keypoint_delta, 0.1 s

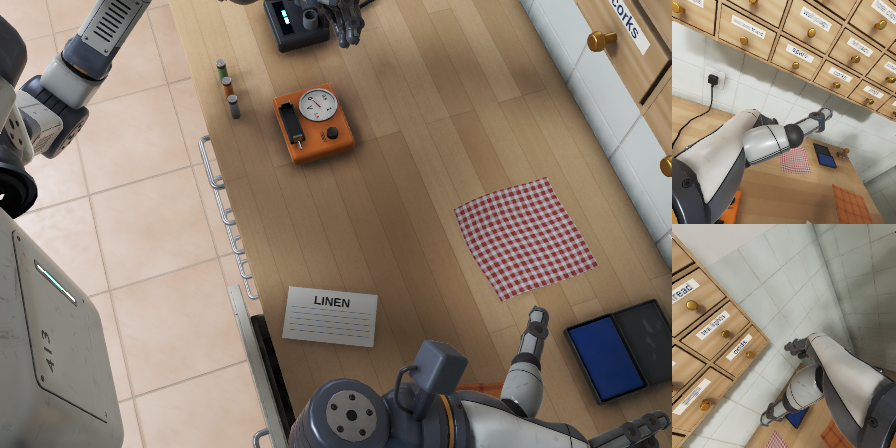R 208 575 127, 66 37 65, 69 4 -72, 96, tips 15 -12 123, 21 106 124, 4 106 125, -13 107 122, -28 104 102. L 0 680 533, 56 46 -68, -79 6 -61, 11, tips 99 -45 84, 21 -67 125, 4 -74 125, -13 -68 122, -28 -76 109. Camera 981, 0 91 41, 100 0 0

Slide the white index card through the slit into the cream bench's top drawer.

R500500500 L505525459503521518497515510t501499499i500500500m500500499r500500500l501500500
